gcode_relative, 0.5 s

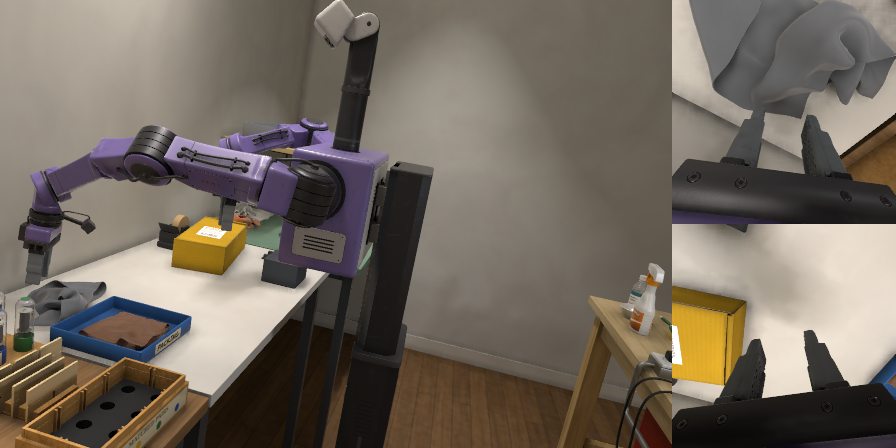R 378 -170 181, 0 0 -100, -52 86 0, 44. L 669 190 69, 9 4 -100, -38 93 0, 42. Base. Camera -146 1205 554, 15 -96 -22, -97 -19 17

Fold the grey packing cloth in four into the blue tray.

T2 G91 G1 X0.8 Y0.1 Z-5.7 A0.0 B-0.3 C0.3 S41.6
